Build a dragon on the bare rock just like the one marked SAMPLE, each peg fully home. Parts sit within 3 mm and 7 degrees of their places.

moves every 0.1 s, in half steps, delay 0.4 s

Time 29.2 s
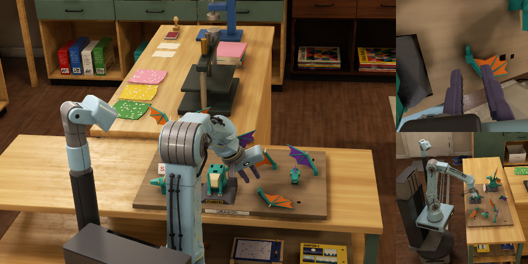C528 R528748647541589519591459497023e484671566

R520506467515470525500e523502477
R520508467516470523500
R516512472515474520500
R514518476513480516500
R507514486508488510500
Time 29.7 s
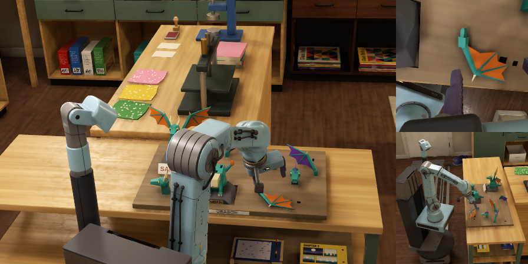C528 R534746638508593535596483523072e490672554

R503506495
hold
hold
R497518512
R493536524503502499500
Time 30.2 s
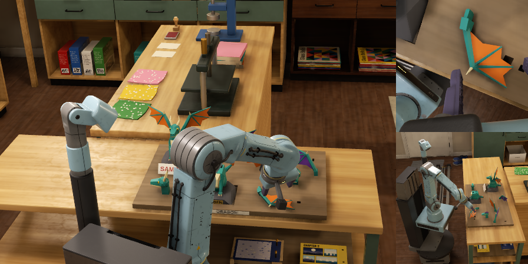C528 R538749631484588545591495541072e492672556

R492540526
R497532515
R497526515
R498522513
R505514511
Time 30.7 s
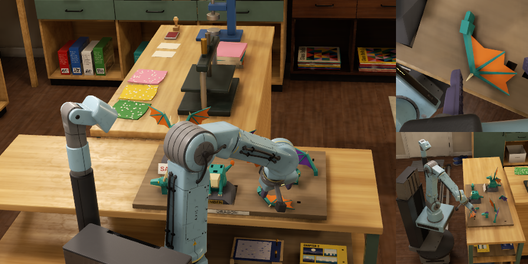C528 R537753634484587546591495541072e487672567

R509508508
R507502505502500501500
hold
hold
R500500500500500500460
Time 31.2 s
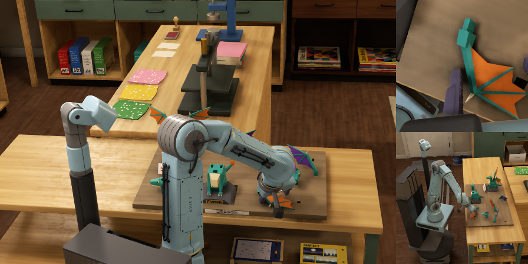C528 R537760638485587547591495540072e483674580

R500500500500500500460
R500500500500500500460
R501500498500500500460
R501500498500500500490
R500500500500500500490
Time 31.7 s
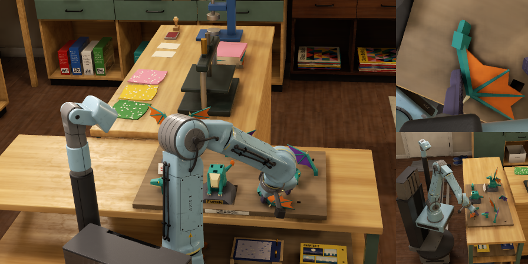C528 R538760638484587547591495540068e484674582

R499500502500500500490
hold
hold
hold
hold
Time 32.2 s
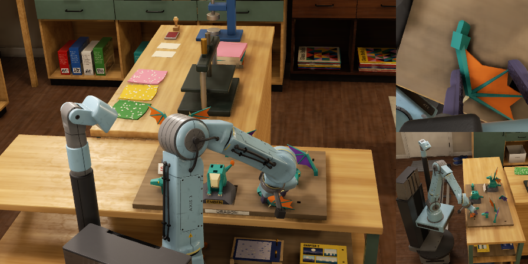C528 R538760638484587547591495540054e484674582

R498484499
R498466499
R493448503501494491500
R487436508504486483500
R480440511505478475500e553492372
R474448516509470465500e547502392
R469448520511468459500e527504417
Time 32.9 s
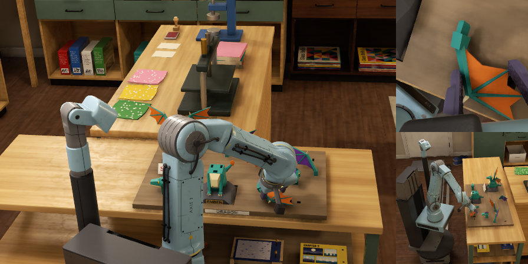C528 R537755638485587547591494541054e484673578

R464448521508462452500
R456450526504452440500
R447448532503444427500
R446452533500442422500
R443456534495442419500
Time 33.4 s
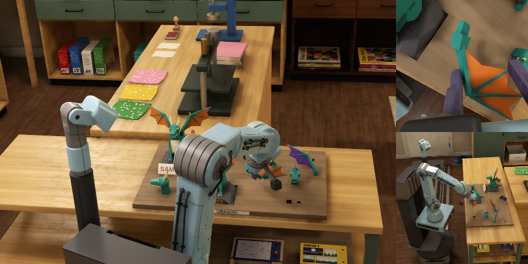C528 R531740642499586551572465560054e494672549

R440462534489444417500
R440466534484446414500
R441472533480452416500
R441476533475454413500
R441482533470458412500
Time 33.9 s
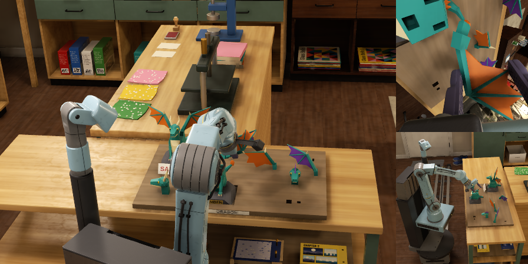C528 R516726650530575559495440580054e491672541

R440490534468464413500
R439500533465468416500
R444510529465474423500
R455520523473482440500
R470522516483490462500
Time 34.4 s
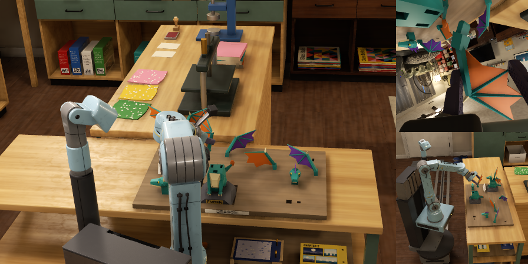C528 R499719659557553563429494570054e484671549

R486512507492496483500
hold
R503500499
hold
hold
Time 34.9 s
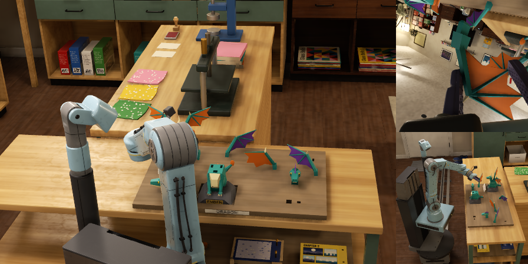C528 R487723665570532564430550552054e478671565

R515498486
R530496474500502500500
R539492468
R536496469499502502500
R528500473
R517506485
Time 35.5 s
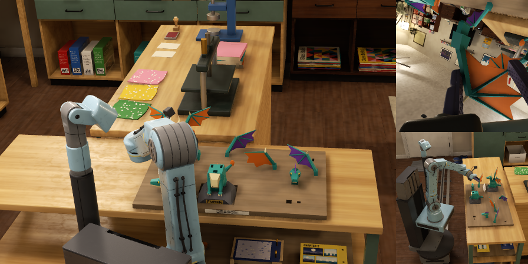C528 R488723664570532563430550552054e478671564

R509510494
R504512498
R500512500
R500510500
hold
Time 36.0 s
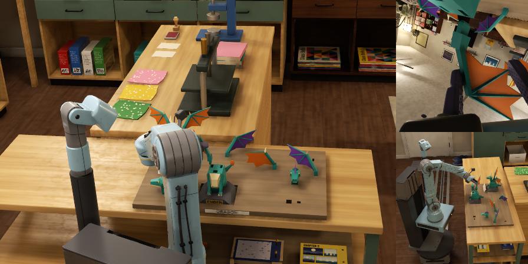C528 R497723657571533562431550553054e481671556

hold
hold
R500506500
R500512500
R500516500
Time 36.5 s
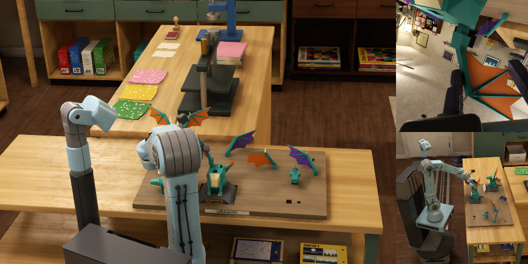C528 R497725657571533562431550553054e481671556

R500514500
hold
R500506500
hold
hold
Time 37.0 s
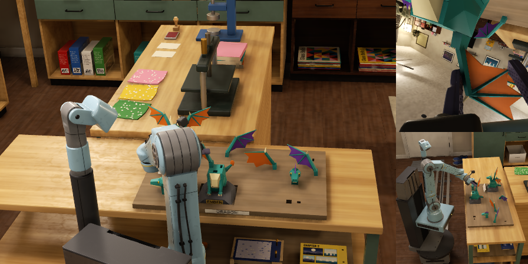C528 R497728657571532562431550553054e480671558

R500506500501500503516
hold
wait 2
R498496496
R493486486
R484480477
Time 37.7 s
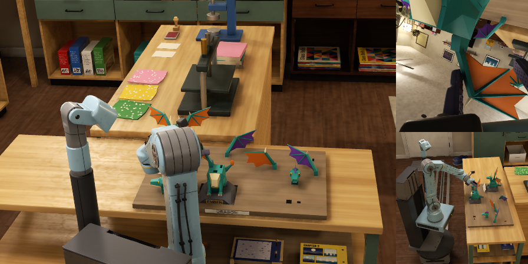C528 R497728657571532563431549553067e480671558

R476478471
R481468478499502502480
R493452488499502504500
R512434503498504513500
R533420515498508525500
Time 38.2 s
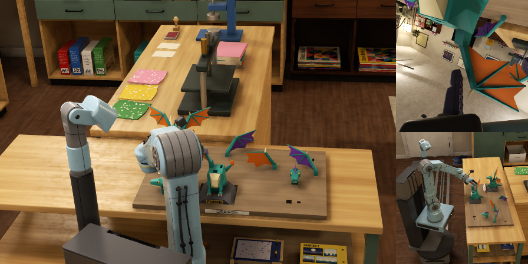C528 R495726654571533563431549553070e481671554

R557428527497512537500e514502497
R575452536496518548500
R586482541494522554500
R590512542492526558500
R591536540491530556500
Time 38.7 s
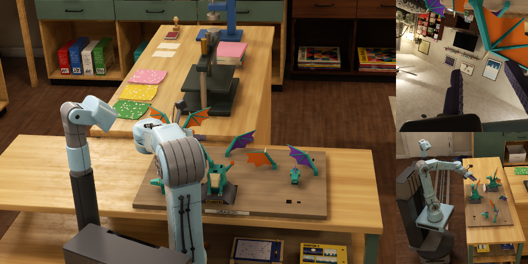C528 R496711652569541560428542554050e483671546

R587550540488532550500
R583558537486532549500
R577562536486532546500
R578568534483534542500
R577572533481534538500
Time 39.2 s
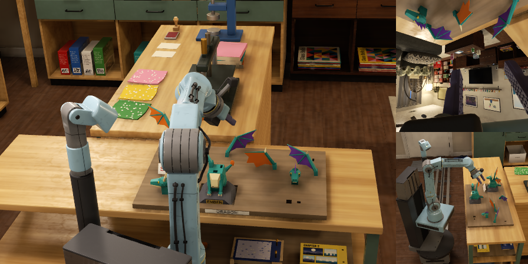C528 R519709663550575543428509569050e483671561

R572568530482532534500
R569566530481530531500e571558602
R561560527482526526500e580558581
R550544519488520518500e570550553
R533526513492514512500e549536531
